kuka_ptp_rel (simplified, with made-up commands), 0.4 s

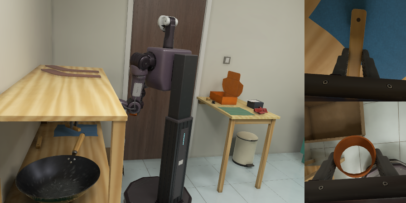R joints 49 30 -84 99 -64 -56 -6, 434 -71 781, 37 -3 -93, -49 -86 -16, 66. L joints 7 -5 60 102 -2 -95 -49, 330 533 812, 18 3 -98, 16 -99 0, 23. Torso joints 766. Base. Camera -1060 1257 1409, 67 -70 -25, -70 -71 9

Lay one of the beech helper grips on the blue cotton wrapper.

R: PTP_REL {A1 -0.03, A2 0.07, A3 -0.02, A4 0.16, A5 -0.01, A6 -0.08, A7 0.07}
R: GRIP(63.6)
L: PTP_REL {A1 5.89, A2 0.36, A3 -1.18, A4 -7.65, A5 -12.68, A6 -1.31, A7 -18.18}
L: GRIP(9.6)
